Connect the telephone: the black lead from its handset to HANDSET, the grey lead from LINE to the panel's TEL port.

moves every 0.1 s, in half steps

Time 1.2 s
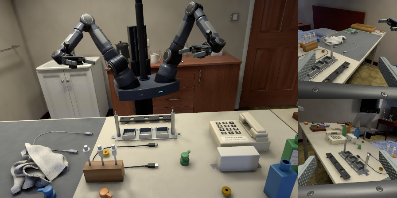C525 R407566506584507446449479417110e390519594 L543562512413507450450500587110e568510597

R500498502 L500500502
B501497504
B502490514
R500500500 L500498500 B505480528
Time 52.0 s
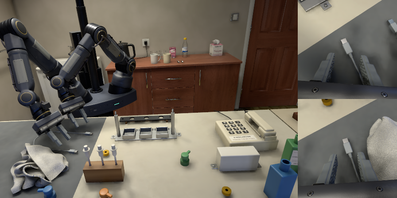C525 R403628412559575471455500410035e348518467 L411627445547578458433500426044e427530509

R529532488 L525534482498502499500
R523526490 L521528487
R518520494 L515522491
R516520493 L513520490
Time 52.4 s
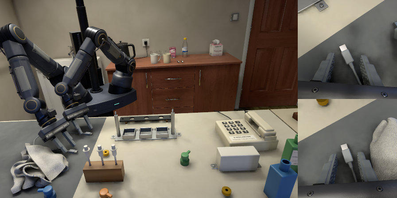C525 R408634410558576470454501411035e349523460 L415634441547578457432500426044e427533506

R510512497 L509512495
hold
hold
hold
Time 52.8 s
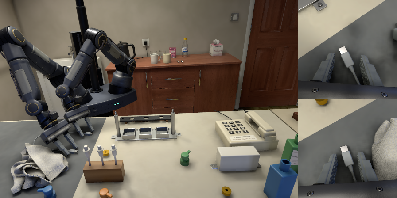C525 R409636409558575470454500411035e349525458 L416636440547577457432500426044e427534505

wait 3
L501498503
hold
hold
R501498503498500499465 L501498503500500500460
L501498503500500500460
L501498503500500500460
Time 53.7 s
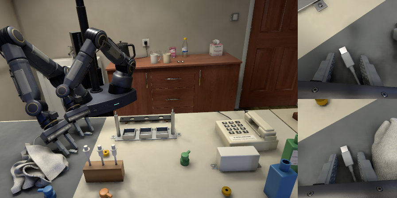C525 R409636409559575470454500411035e348525458 L416636440547578457432500426044e427534505

hold
L501498503500500500461
hold
hold
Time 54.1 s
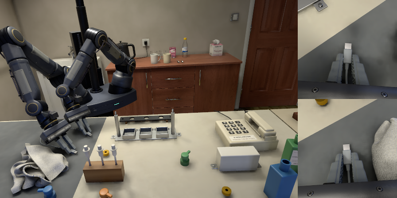C525 R409636409559575470454500411014e348525458 L416636441547578458432500426014e427534505

hold
R499484502 L499484502
R499460502 L501462503
R496432505499502502500 L503432503
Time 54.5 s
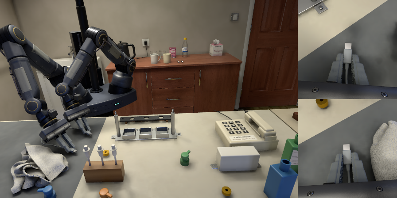C525 R409632409559575470454500411014e349522461 L416632440547578458432500426014e428532506

R493406508499504502500 L505406504
R487392512500506500500 L505390504
R482390512500508500500 L507388505
R480390511500508500500 L507390505
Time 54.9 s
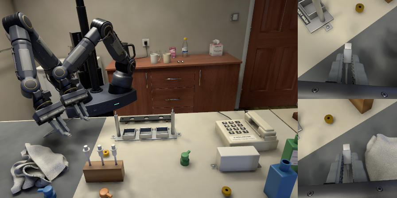C525 R406612411557575467451499413014e350511479 L417611441547578457432500426014e435523513

R482388512500508500500 L508386506500500500500
R488388514502508501500 L512386507
R492386519502508501500 L519384508e526468543
R497386518500510500500 L523388507
